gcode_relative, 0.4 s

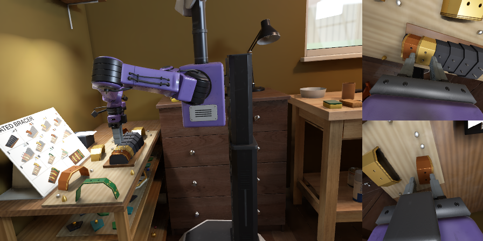R 588 -290 105, 0 0 -100, 99 -11 0, 38. L 439 92 114, 0 1 -100, 16 -99 0, 40. Base. Camera -12 1118 444, 15 -96 -24, -99 -13 -8

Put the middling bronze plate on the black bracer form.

T1 G91 G1 X4.6 Y-11.5 Z-11.4 A0.0 B0.0 C-3.0 S63.9
T2 G91 G1 X14.4 Y16.3 Z2.7 A0.0 B0.0 C13.0 S25.8
